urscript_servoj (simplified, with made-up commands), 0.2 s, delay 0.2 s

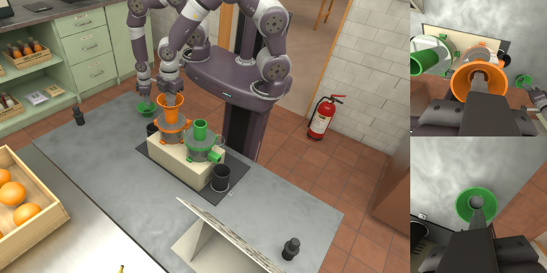R joints 56 26 68 87 -10 0 -1, 201 -397 75, -1 2 -100, -71 -71 0, 0. L joints -45 16 28 100 0 36 49, 318 -72 295, 0 0 -100, 6 -100 0, 0. Torso joints 832. Base. Camera 859 563 903, -56 -47 -68, -67 74 4
right: servoj([0.9747, 0.4538, 1.1940, 1.5165, -0.1670, -0.0055, -0.0238])
right: rq_move(255)
left: servoj([-0.7886, 0.2732, 0.4917, 1.7520, -0.0011, 0.6204, 0.8494])
left: rq_move(255)
set_torso([0.832])
set_base([0.000, 0.000, 0.0000])

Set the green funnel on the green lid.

right: servoj([0.9492, 0.5921, 1.2242, 1.3559, -0.1408, -0.0133, -0.0248])
set_base([0.000, 0.000, 0.0002])
